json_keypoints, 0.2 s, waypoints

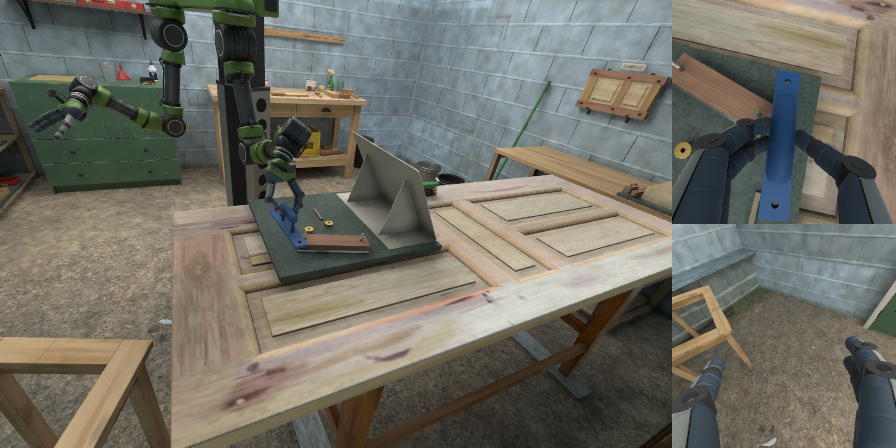R 596 -191 999, 83 12 -54, 14 -99 0, 126, tips 0 -75 146, 12 74 147, -12 74 147. L 315 714 933, 19 46 -87, 93 -37 0, 21, tips 0 18 144, 12 -20 146, -12 -20 146. Base. Camera 899 1270 1373, -72 -47 -51, -59 80 10
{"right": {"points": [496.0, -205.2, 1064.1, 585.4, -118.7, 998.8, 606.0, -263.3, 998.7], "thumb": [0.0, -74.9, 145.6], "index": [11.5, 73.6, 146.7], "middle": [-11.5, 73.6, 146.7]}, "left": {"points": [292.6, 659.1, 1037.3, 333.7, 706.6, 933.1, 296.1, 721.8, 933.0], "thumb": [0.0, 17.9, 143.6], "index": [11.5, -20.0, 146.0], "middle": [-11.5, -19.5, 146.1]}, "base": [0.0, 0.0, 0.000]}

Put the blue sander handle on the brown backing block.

{"right": {"points": [496.3, -205.9, 1064.6, 585.4, -119.2, 999.3, 606.2, -263.8, 999.0]}, "left": {"points": [275.9, 667.9, 1054.8, 296.6, 725.3, 950.6, 270.7, 728.6, 950.6], "thumb": [0.0, -5.4, 132.3], "index": [11.5, 1.5, 137.2], "middle": [-11.5, 1.5, 137.3]}, "base": [-0.1, -0.5, 0.000]}
